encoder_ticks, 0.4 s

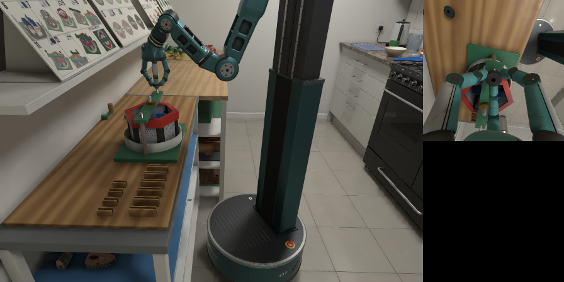R joints 18 14 122 -17 -98 -163, 439 -151 213, 0 -2 -100, -73 69 -1, 25, tips 0 -21 152, 19 11 152, -17 10 152. Torso joints 786. Base. Camera 670 926 527, -35 -81 -47, -92 40 0
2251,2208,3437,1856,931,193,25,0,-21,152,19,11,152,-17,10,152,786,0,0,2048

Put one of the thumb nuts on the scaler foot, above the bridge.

2252,2193,3430,1858,955,202,10,0,-4,144,2,-2,142,1,-3,142,786,0,0,2048
